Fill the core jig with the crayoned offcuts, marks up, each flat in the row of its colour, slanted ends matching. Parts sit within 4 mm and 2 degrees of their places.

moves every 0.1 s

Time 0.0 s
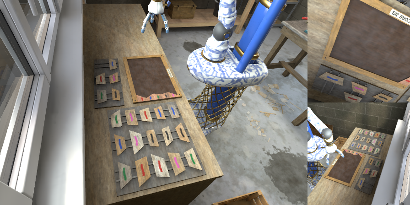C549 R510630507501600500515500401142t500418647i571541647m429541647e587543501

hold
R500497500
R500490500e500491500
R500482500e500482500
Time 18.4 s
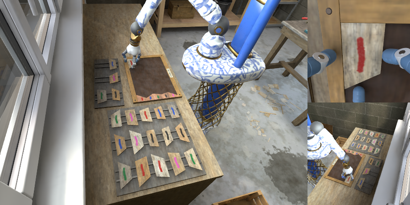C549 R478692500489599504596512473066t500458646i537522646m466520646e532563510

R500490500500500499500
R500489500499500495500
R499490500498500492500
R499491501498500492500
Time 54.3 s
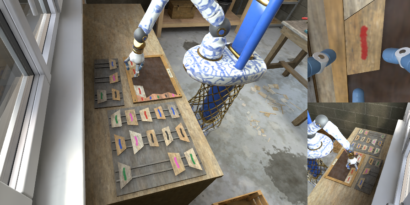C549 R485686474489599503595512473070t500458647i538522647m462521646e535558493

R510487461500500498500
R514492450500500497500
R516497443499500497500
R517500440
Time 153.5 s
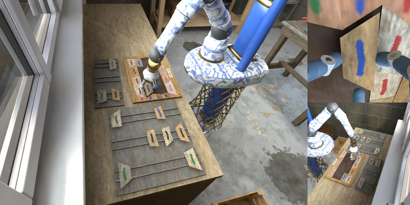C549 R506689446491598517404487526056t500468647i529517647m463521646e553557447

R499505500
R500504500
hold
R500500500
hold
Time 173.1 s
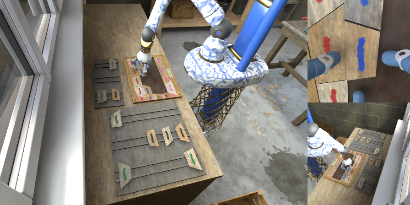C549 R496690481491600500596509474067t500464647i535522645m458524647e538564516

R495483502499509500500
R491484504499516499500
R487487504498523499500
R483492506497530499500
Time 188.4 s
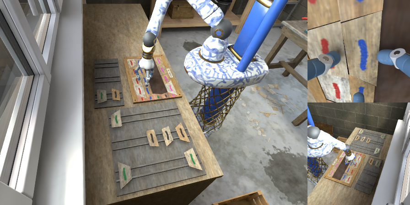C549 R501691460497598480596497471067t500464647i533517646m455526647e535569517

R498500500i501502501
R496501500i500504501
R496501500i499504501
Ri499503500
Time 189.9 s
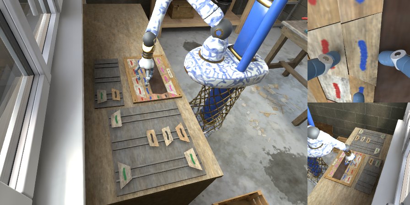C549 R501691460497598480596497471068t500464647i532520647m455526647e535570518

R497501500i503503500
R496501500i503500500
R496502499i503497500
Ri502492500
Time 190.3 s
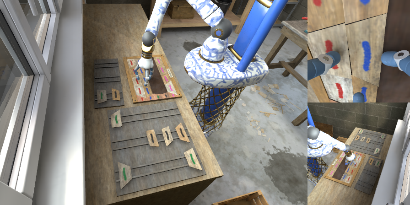C549 R500691460496598479596498471070t500464647i534523646m455526647e535570519

R500501500i501488500
R503501501i500487500
R504500502i498488500
Ri498492500
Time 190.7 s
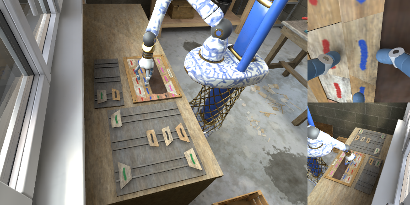C549 R501691460496598479596498471067t500464647i533514647m455526647e535569519

Ri498497500
Ri498503500
Ri499508500
Ri500512499
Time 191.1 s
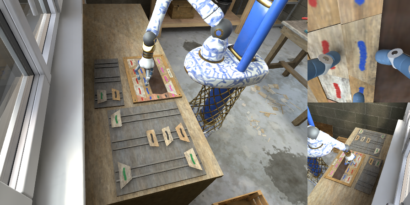C549 R501691460496598479596498471066t500464647i531517647m455526647e535569519

Ri501511499
R500498500i503504499
R500493500i502496500
R501487496i501494501
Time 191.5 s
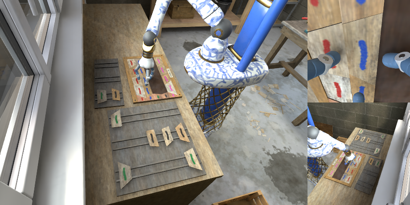C549 R501690460496598479596498471070t500464647i533524646m455526647e536569519

R502484489i500495501
R503485478501500500500
R505488465502500499500
R507493453503499499500
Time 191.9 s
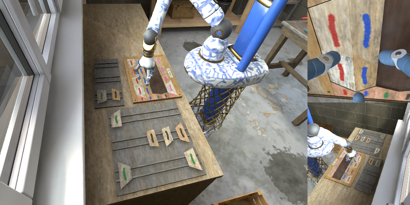C549 R502684452496598480596498471068t500464647i533519647m455526647e536565513

R509497444504499499500
R510499438504499500500
R510500436503500500500e488510449
R510500437503500500500
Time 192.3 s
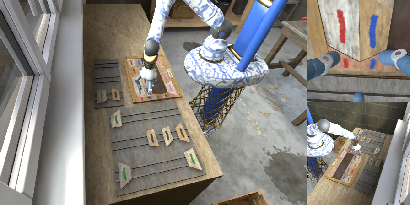C549 R505683427497599486596498472068t500464647i533519647m455526647e530567493

R509500438503499500500
R510500436504499500500
R510499437504500499500
R510499437503500499500
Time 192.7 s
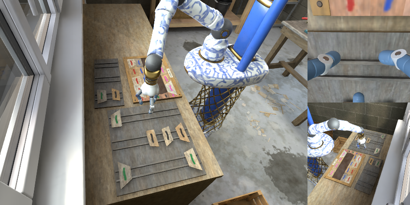C549 R507683401499600492596499472068t500464647i533519647m455526647e527574471

R510500437503499500500
R510501437503499500500
R510503437503500500500
R509506441503500500500e520539448
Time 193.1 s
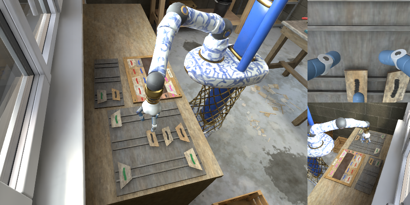C549 R510684375501600497596498473068t500464647i533519647m455526647e531587448

R508508448502499501500e522541451
R506508459502499501500
R503507473
R501504484
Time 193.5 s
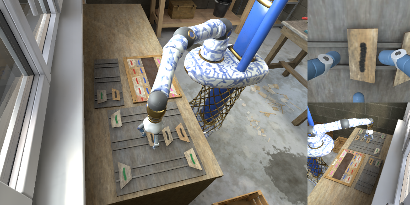C549 R513687358501600501597499474068t500464647i533519647m455526647e539602430

R499502493
hold
R499499500500500500500
hold
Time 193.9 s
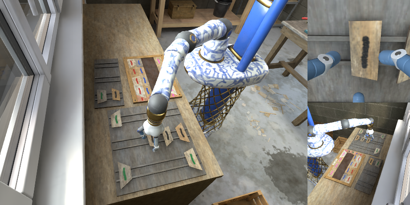C549 R512687356501600501597500474068t500464647i533519647m455526647e541604429

hold
hold
Ri498499500
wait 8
R503503501
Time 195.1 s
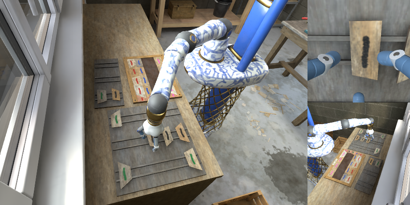C549 R512687356501600501597499474067t500464647i531518647m455526647e541604429

R505505502
R505506502
R504506502
R503507501
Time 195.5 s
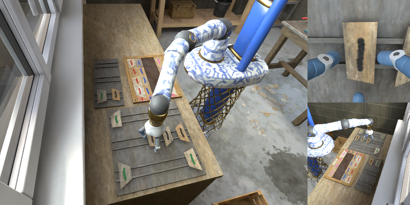C549 R514690356501600501597500474067t500464647i531518647m455526647e540603429

R501507500
R500506500
R500504500
hold
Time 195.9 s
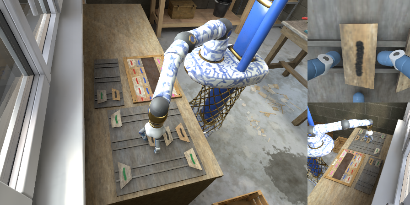C549 R515692356501600501597499474067t500464647i531518647m455526647e540605429

R500501500
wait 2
Ri500499500
R500499500i499499499
Ri499498499
hold
Ri501500500
hold
Rt500504500i497499501
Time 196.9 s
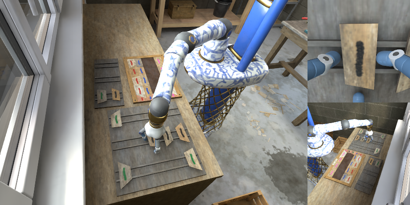C549 R514692356501600501597500474066t500464647i531517646m455526647e540605429

hold
hold
hold
Rt500501499
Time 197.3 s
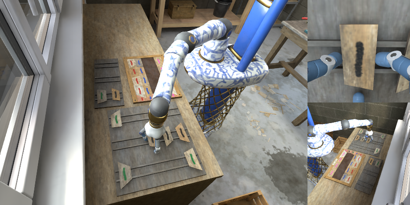C549 R515692356501600501597500474062t500467647i528516647m455526647e540605429

Ri498499499
Rt500502499
Ri498498498
hold
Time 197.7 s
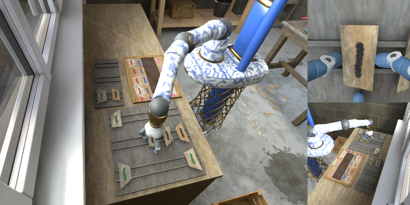C549 R514692356501600501597500474061t500468646i527516646m455526647e540605429

Rt500502500
hold
hold
R501496500
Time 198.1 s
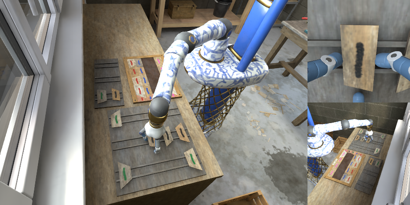C549 R515692356501600501597499474061t500468647i527516646m455526647e540605429

R501492500
R500488500
R500486500
R500490501
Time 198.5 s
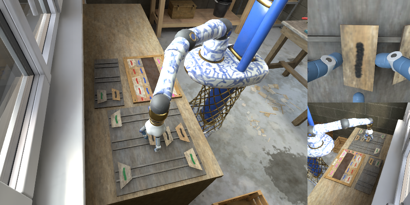C549 R515688356501600501597500474061t500468647i527516646m455526647e540602430

hold
R500499500
hold
R500499501
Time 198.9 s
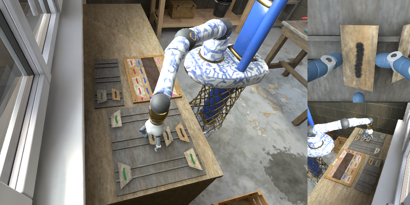C549 R515687356501600501597499474061t500468647i527516646m455526647e540601430

R500496507
R499492516
R498490528499500500500
R498491540498500499500
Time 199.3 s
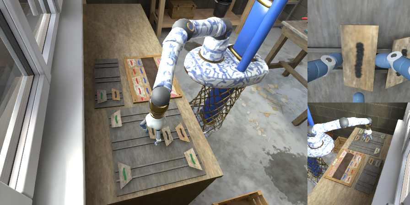C549 R515684364500600500597500474061t500468647i527516646m455526647e537594436

R498494552e476467547
R498497558498500498500e479469551
R498500562498500498500e484470552
R498500563e489472550
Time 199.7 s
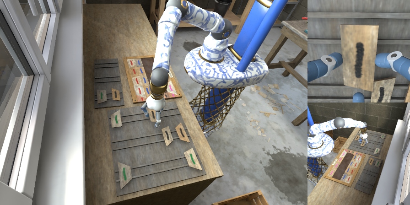C549 R515683388502600496597498474061t500468647i527516646m455526647e529580457

R498500563499500498500
R497500562499500498500
R497500562498500498500
R497500562498500498500
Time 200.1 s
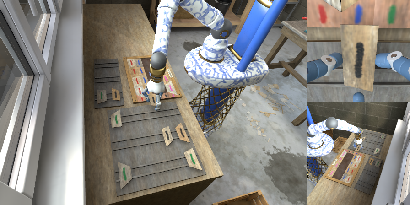C549 R515683414503600493596495474061t500468647i527516646m455526647e529570477

R497500563499500498500
R497500562499500498500
R498500562499500498500e508491551
R498500562499500498500
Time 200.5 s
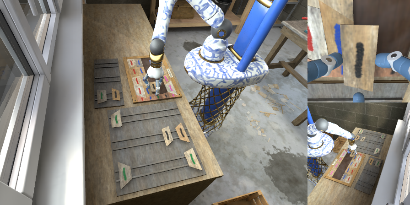C549 R516683440505599490596492474061t500468647i527516646m455526647e532564497

R497500563498500498500
R498500562
R498500562499500498500
R498500562499500498500
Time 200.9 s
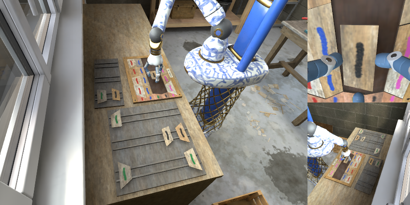C549 R516683465507599487596490474061t500468647i527516646m455526647e541562518

R497500562498500498500
R498500562
R498502562499500499500
R498503561499500499500e528511541
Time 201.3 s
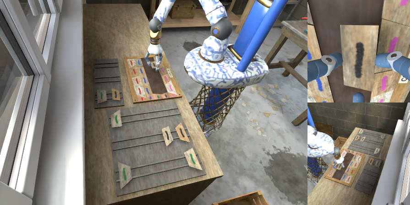C549 R516684491509598484596487475061t500468647i527516646m455526647e552563536

R498506555499500499500
R498508547499500499500
R499507533
R499505522500500499500
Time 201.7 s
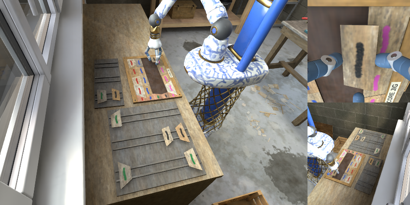C549 R516686508510598482596486475061t500468647i527516646m455526647e561569548

R499503511
hold
R500500500
hold
hold
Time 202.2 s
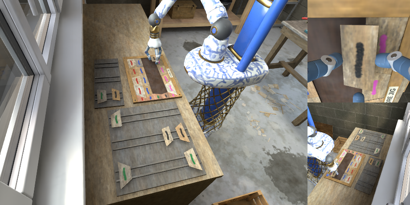C549 R516687510510598482596485475061t500468647i527516646m455526647e562570549

hold
R495503498
R490505497499500500500
R490506497
